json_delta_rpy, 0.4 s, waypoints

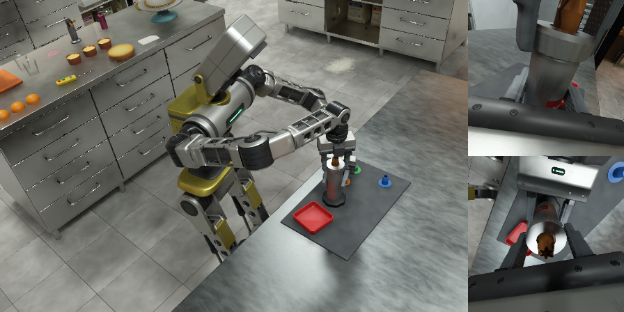R 464 20 168, 0 0 -100, 83 56 0, 59. L 467 2 103, 17 -98 -9, -98 -17 0, 51. Base. Camera 825 -1008 1157, -45 61 -65, 85 51 -12

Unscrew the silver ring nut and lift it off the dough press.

{"right": {"position": {"x": 0.0, "y": -0.2, "z": 0.2}, "rotation": {"roll": 0.0, "pitch": 0.0, "yaw": 49.5}, "grip": 0.45}, "left": {"position": {"x": -0.1, "y": 0.4, "z": 0.0}, "rotation": {"roll": -0.2, "pitch": 0.0, "yaw": 0.0}, "grip": 0.38}, "base": {"forward": -0.1, "left": 0.0, "turn_left": 0.0}}
